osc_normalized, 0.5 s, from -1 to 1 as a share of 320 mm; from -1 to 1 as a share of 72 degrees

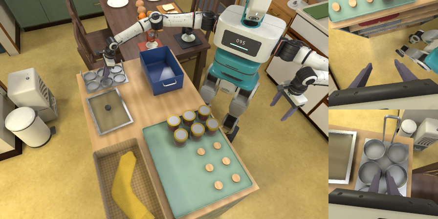R 542 -709 21, 31 -21 -93, -56 -83 0, 20. L 322 330 179, 0 0 -100, -64 -77 0, 84. Base. Camera 1158 180 1068, -48 -32 -82, -55 83 0

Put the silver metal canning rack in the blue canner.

[-0.003, 0.002, 0.220, -0.002, 0.001, 0.004, 1.00, 0.000, 0.000, 0.000, 0.000, 0.000, 0.000, -0.31, 0.000, 0.000, 0.000]
